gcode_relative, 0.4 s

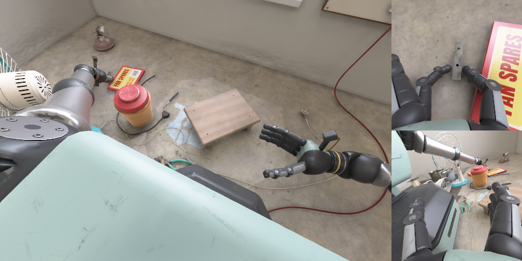R 361 -71 289, -23 97 -7, 95 21 -25, 126, tips 0 -75 145, 23 74 147, 0 74 147, -23 74 147. L 543 853 21, 54 40 -74, 43 -89 -16, 20, tips 0 20 145, 23 -103 129, 0 -18 147, -23 -102 130. Camera 111 30 717, 44 22 -87, 45 -89 0

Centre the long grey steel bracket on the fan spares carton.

T2 G91 G1 X-0.3 Y-0.8 Z0.1 A0.0 B0.0 C0.0 S16.0
T2 M100 (thumb) 0.0 -3.4 -0.6
T2 M100 (middle) 0.0 4.1 -0.5
